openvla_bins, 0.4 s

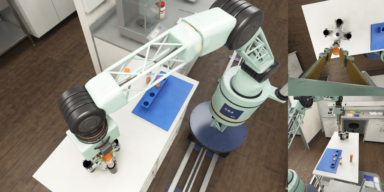R -140 221 733, 1 56 83, 74 -56 37, 32. Base. Camera 982, 0 -56 -83

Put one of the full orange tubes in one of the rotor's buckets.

128 141 148 128 128 128 35 128 128 128
